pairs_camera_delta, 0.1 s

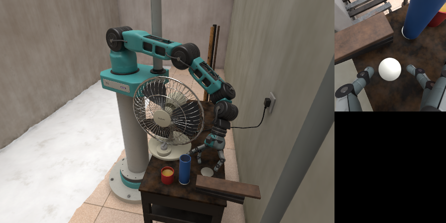R 165 213 765, -31 95 4, -81 -28 51, 56, tips 0 -36 121, 19 86 109, 0 35 123, -19 86 109. Camera 618, -1 -86 -51

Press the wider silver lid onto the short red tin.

position x=+1 y=+4 z=+2 rotation rx=+0.0 ry=-0.1 rz=+0.0 grip=+1 thumb thumb_x=+0 thumb_y=-1 thumb_z=+0 index index_x=+0 index_y=+0 index_z=+0 middle middle_x=+0 middle_y=+0 middle_z=+0 ring ring_x=+0 ring_y=+0 ring_z=+0
